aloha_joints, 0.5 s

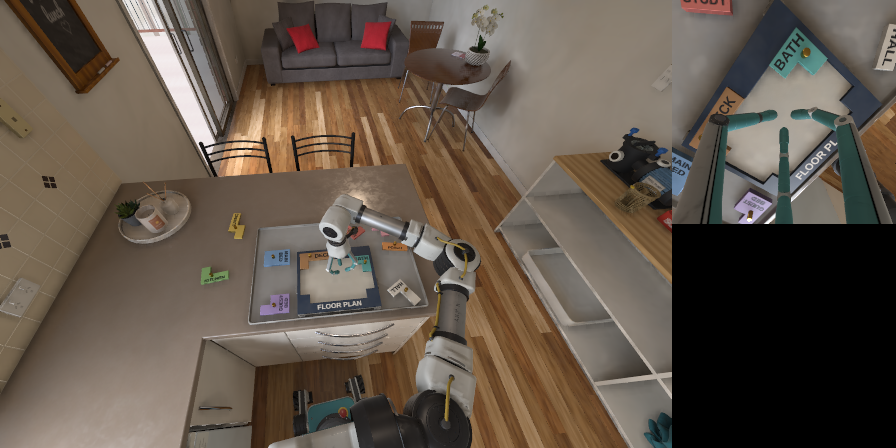R joints 92 38 -84 93 -93 99 52, 532 -134 67, -1 -8 -100, -100 -5 2, 24, tips 0 -19 199, 16 10 200, -16 9 199. Torso joints 343. Base. Camera 87 -24 961, 59 -12 -80, -20 -98 0
[1.601, 0.668, -1.473, 1.626, -1.620, 1.735, 0.903, 0.14, 0.000, -0.019, 0.199, 0.016, 0.010, 0.200, -0.016, 0.009, 0.199, 0.343, 0.000, 0.000, 0.000]

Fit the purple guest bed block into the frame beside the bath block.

[1.597, 0.408, -1.472, 1.621, -1.598, 1.702, 1.171, 0.14, 0.000, -0.018, 0.199, 0.016, 0.010, 0.200, -0.017, 0.010, 0.200, 0.342, 0.000, 0.000, 0.000]
